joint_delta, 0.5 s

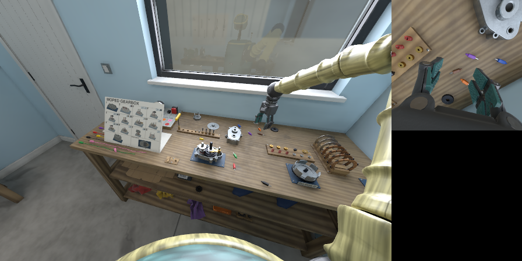R joints 139 36 4 85 -36 -55 75, 786 -543 115, 0 1 -100, 97 26 0, 68. Torso joints 618. Base. Camera 136 -12 619, 78 -10 -62, -13 -99 0

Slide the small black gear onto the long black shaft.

R413561546331484435303500 B500500500
